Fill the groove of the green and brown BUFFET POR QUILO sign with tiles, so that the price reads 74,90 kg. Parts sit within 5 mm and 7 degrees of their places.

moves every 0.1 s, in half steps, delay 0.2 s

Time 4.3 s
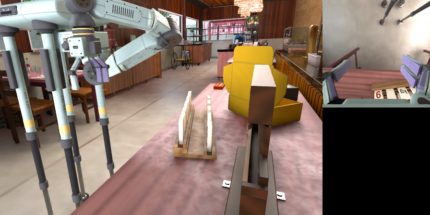C517 R446530418500600500536500593120e510491477

hold
B501498500
B503494500
B505489500
B508483500
B510477500
B513472499
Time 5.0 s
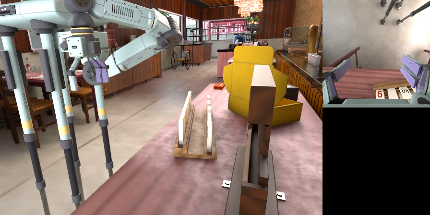C517 R446530415500600500536500593120e511491475

B515468499
B516465499
B517462500
B518461500
B519459499
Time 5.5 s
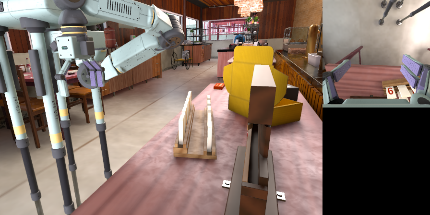C517 R447530396500600500537500593120e511491457

B520457499
B519459499
B519460500
B518462500
B517464500
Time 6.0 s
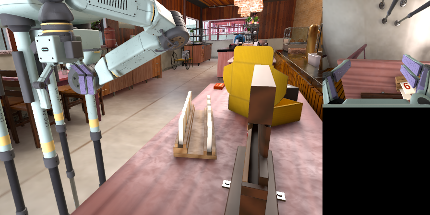C517 R448530371500600500537500593120e513491432

B515468499
B513471499
B511476500
B508482500
B506487500
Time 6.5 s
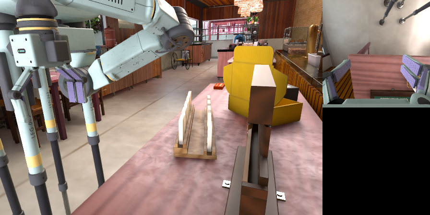C517 R449530351500600500537500593120e514491412

B504492500
hold
hold
hold
hold
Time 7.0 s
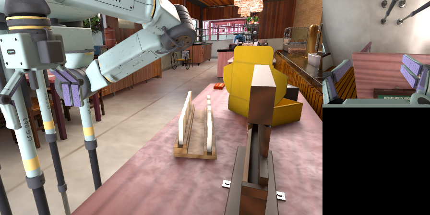C517 R449530346500600500537500593120e514491405

hold
R509500509500498500460
R522500519500494500460
R541502535500486500460
R555502547500476500460
R562502555500468500460
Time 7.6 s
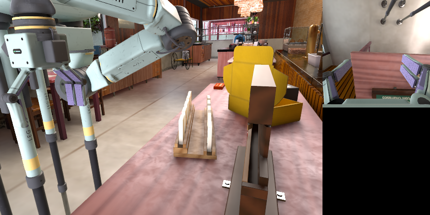C517 R451530348500600500535500594116e515492408

R566502556500464500460
R566502556500464500460
R566502556503464499460e495514598
R566504556503462499465e475490610
R568504557501462498500e467490613
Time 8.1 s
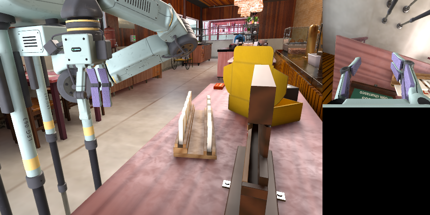C517 R468531362500600499507501600074e519498432

R565502558501464498500e468504598
R567502559502464501500e455492598
R568504557500462500500e449490591
R566504556501462498500
R566504556501462498500e461512568
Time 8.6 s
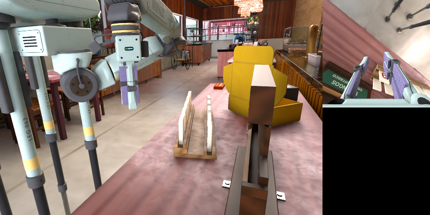C517 R486532378499600500472500596039e510497461

R566504556500464500500e444488564
R567504559500464500500e442484561
R567502559501464498500
R568506557501462498500
R566506556501462498500
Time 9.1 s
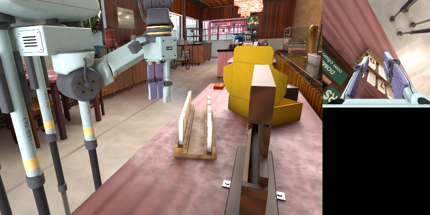C517 R504533393499600500441500581039e497496480

R566506556501462498500
R564506556501464498500
R568510557500464500500
R566514556500464500500e481502515
R562518555501464498500
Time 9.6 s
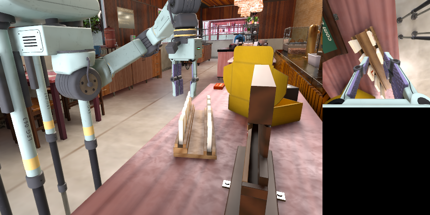C517 R522534409500600500416500555039e489499489

R561524554501464498500
R557540548501470498500
R550548540501478498500
R530544526501488498500
R513532511
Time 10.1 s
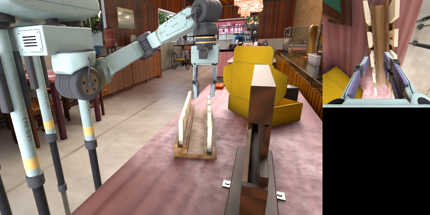C517 R539541424500600500403500525039e486502493

R504516502
R501506498
R500500500500500500500
R500500500
R500502500
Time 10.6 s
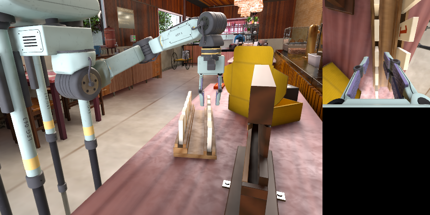C517 R544548428500600500402500520039e486506494

R498512499
R497524501e496506505
R499540502e498512504
R499550502
R500546500
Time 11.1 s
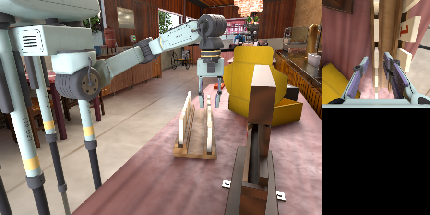C517 R543551428500600500402500520039e485507495

R500534500500498500500
R500516500
hold
hold
R500500500500500500462
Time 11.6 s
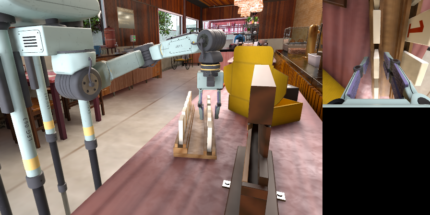C517 R544561428500600500402500519039e485512496

hold
hold
hold
hold
hold
hold
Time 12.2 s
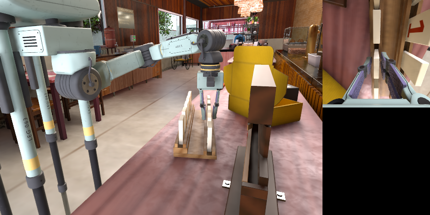C517 R544561428500600500402500519019e485512496

hold
hold
hold
R500498500
R500486500
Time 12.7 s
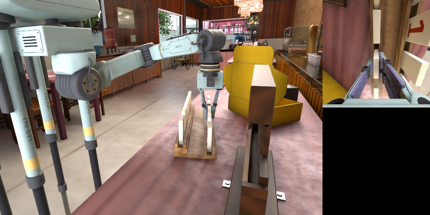C517 R544561428500600500402500519011e485512496

R498470499
R492446498500502500500
R484426497e492458494
R462422482500502500500e487452494
R444428464500504500500
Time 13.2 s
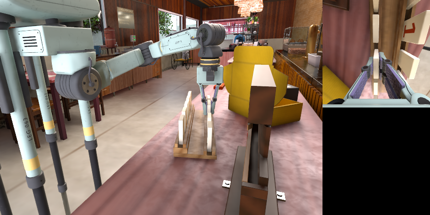C517 R543554428500600500402500519011e485509496

R445444440502506501500
R456456416501506503500
R467468402499506502500e543460448
R473476400499506502500e544462441
R478480398e547466436
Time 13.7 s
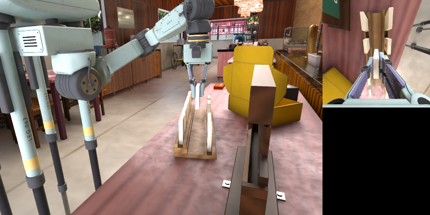C517 R531537415500600501403500523011e486498490

R483482394498504499500e548468428
R485484397498506499500e545472426
R485484397498506499500e543476421
R485484393498506499500e540474413
R486486396500506500500e537480409
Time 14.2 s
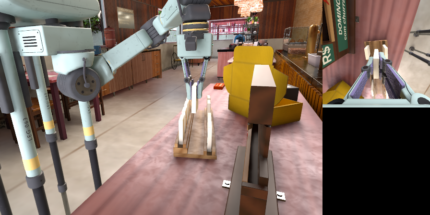C517 R525531388500600501404500528011e499488472

R486484396500506500500e546506405
R489484395498506499500e544512401
R490486393498506499500e528498400
R490486393498506499500e516488399
R493486395498506499500e509490400
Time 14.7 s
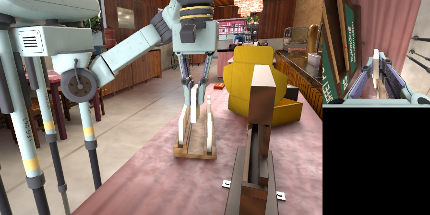C517 R521527359500600501406500533011e510486446

R500484395498506499500e504494395
R509486395498504499500e498500394
R519490396498504499500e493504395
R533494409498504499500
R543498425498504499500
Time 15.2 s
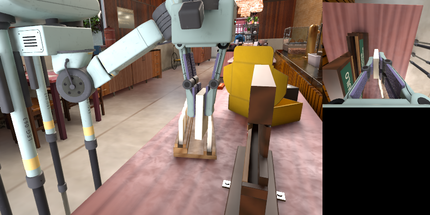C517 R520523330499600501407499538011e512484417

R542504449
R533504474
R519502494
hold
R504500502
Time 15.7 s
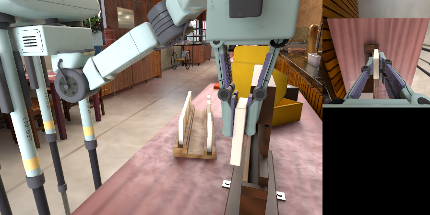C517 R529522312499600500409499540011e510487396

hold
hold
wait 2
R513510506
R524518514
R525522517500498500500
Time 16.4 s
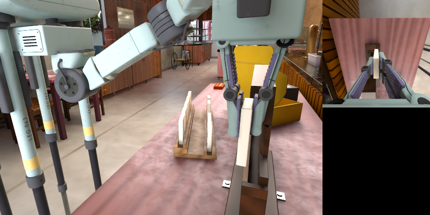C517 R530522312500600500408500540011e510487397

R516520517
R510520512
R508520506e504504511
R506518501
R505514498
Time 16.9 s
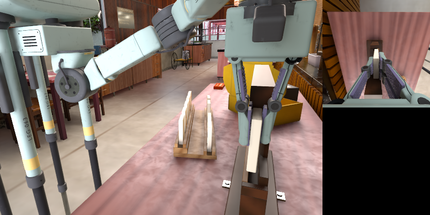C517 R535528316500600500408500540011e513490400

R504514500
R502516501
R500516500
R497514501
R499512502
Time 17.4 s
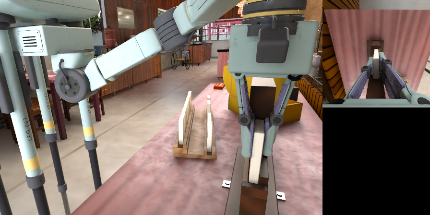C517 R536532316500600500408500540011e514492401

R500508500
hold
hold
hold
R500500500500500500527
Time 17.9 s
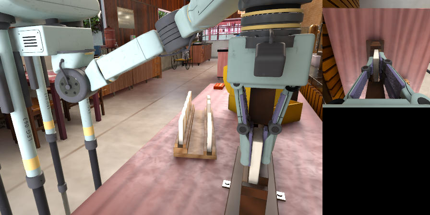C517 R536535316500600500408500540011e514493402

hold
hold
hold
hold
hold
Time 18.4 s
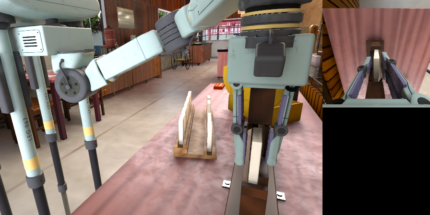C517 R536535316500600500408500540030e514493402

R500498500
R498486499
R499470497
R497448496
R490434497500504500500e478468485
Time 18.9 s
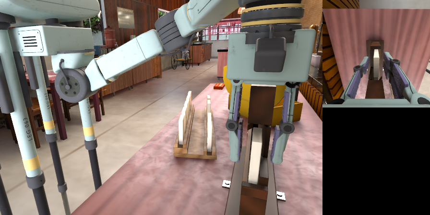C517 R536533316500600500408500540038e514492402

R471440508500518500500
R453460524500532500500
R447482541500548500500
R449494555500558500500
R460506565500564500500e516504572
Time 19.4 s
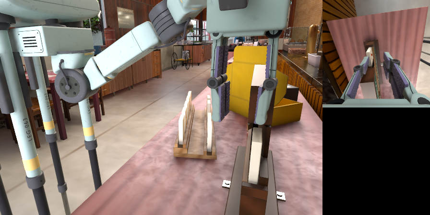C517 R528520319500600500416500554038e511486402

R471514568502564501500e514510571
R482516574502566501500
R495516575501564503500
R505516576501564503500
R512516577502564501500e511536570
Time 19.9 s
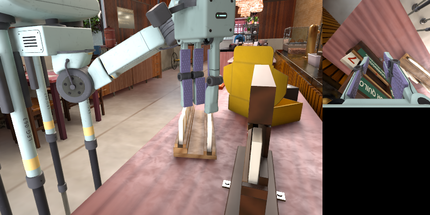C517 R520522337501600500461501592038e515488421

R516514577502564501500e504530569
R520514574502564501500e493512570
R522514573502562501500e488508570
R522512573500564500500e481500571
R522514573500564500500e482508569
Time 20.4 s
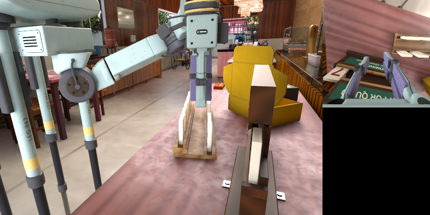C517 R524526358501600500521500598038e517496440

R522514573502564501500e478506565
R522514573502564501500e470498566
R522516573500564500500e469500565
R521516572500564500500e470506561
R522518573503566499500e472512558
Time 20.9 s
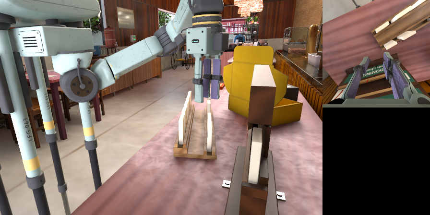C517 R530530378500600500572500569038e511497459

R523520571501564498500e469510554
R521522570500564500500e464504551
R520528570502566501500e460500550
R520534565500562500500e467512544
R520544561500552500500e466510543
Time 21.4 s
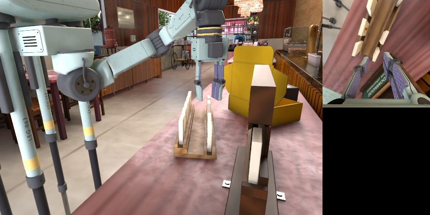C517 R536535397500600499599500516038e502499476

R516550550501536498500e472512535
R508544533501520498500e485518522
R506532516e494516513
R502518505
hold
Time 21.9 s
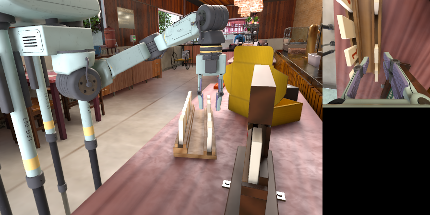C517 R540547410500600500598500480038e494503486

hold
hold
R500510500
R500524500
R500542500
R500550500
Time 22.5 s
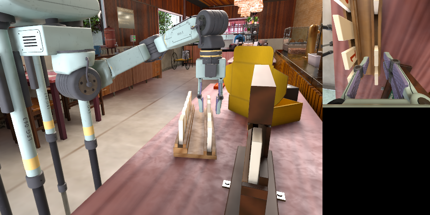C517 R540550410500600500598500481038e494505487

R500544500500498500500
R500532500e499508502
R498516499
hold
hold
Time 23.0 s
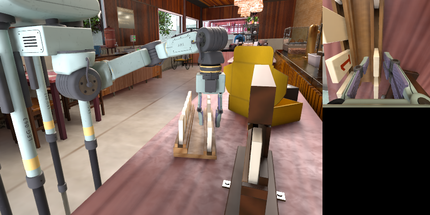C517 R540560411500600500598500481038e495510488

hold
R500500500500500500462
hold
hold
hold
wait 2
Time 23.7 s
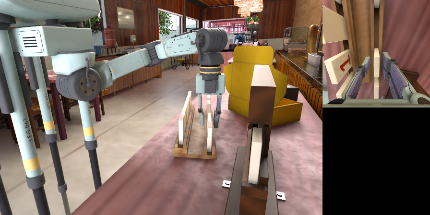C517 R540560410500600500598500481026e494510488

hold
hold
hold
hold
R500498500
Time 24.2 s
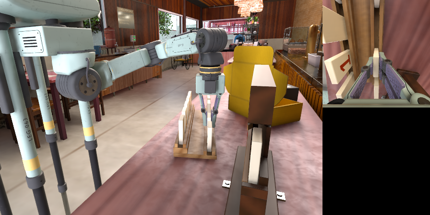C517 R540560410500600500598500481011e494510488

R502486501
R500468500
R497440501500494500500
R494418499502482501500e494452490
R486408493502462501500e489436486
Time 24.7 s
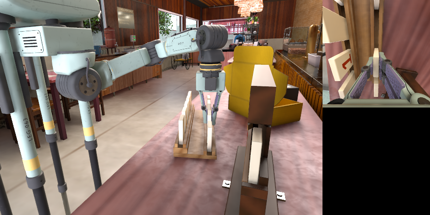C517 R540557410500600500598500481011e494509488

R479406483500446500500e485428481
R473418465500436500500e487428472
R469436445499434502500e499436462
R470454428499434502500e521460452
R471468417499434502500e537482447
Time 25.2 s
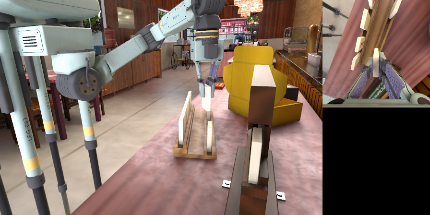C517 R535534407500600500598499520011e491492483

R472478411500434500500e552502439
R476484408500434500500e550502433
R478490407498434499500e546500429
R478494407498432499500e543500425
R479496405500432500500e538500421
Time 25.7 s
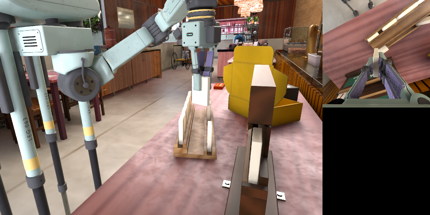C517 R528525384500600501568500573011e501486467

R482498409499434502500e535504419
R482498405498434499500e527496417
R484500405498434499500e523498416
R484500404498432499500e523510411
R487502407498434499500e519512411
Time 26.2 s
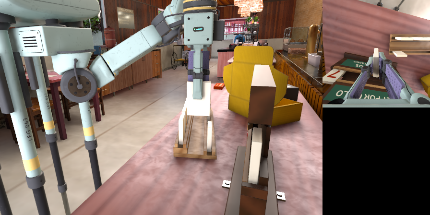C517 R522524359500600501513499599011e511486445

R488504405498434499500e506498410
R490504406498434499500e504506409
R494504406498434499500e498506408
R500508404500434500500
R505510407498434499500
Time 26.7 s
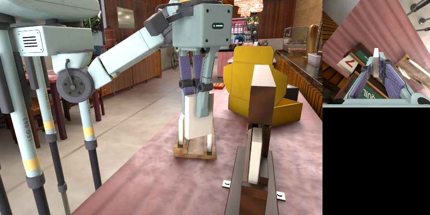C517 R518524333500600500452499588011e514487419

R513510409499436497500
R531512417499448497500
R543512430498464499500
R544510455498482499500e483510447
R535506477
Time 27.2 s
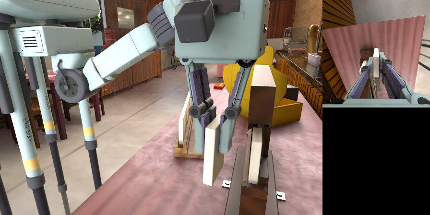C517 R521527308500600501412499547011e509488394

R520502492
R507502499498500499500
hold
R502500501
R502500501
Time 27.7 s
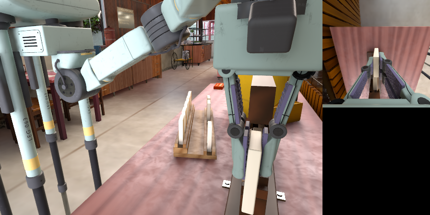C517 R528528301500600500408500540011e507491385

R506502512
R513504524
R516504532
R517504535
R517502535
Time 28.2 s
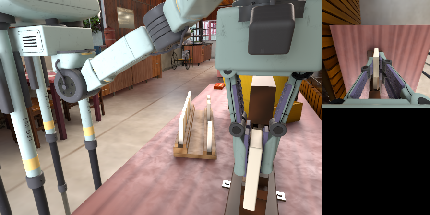C517 R529529303500600500408500540011e508491388

R517500535
R517498535e507492532
R516498530
R515500525
R511502519
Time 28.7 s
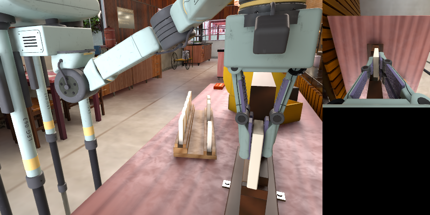C517 R534529313500600500408500540011e512490398

R506504510
R505508504
R502512501
R503516499
R500516500
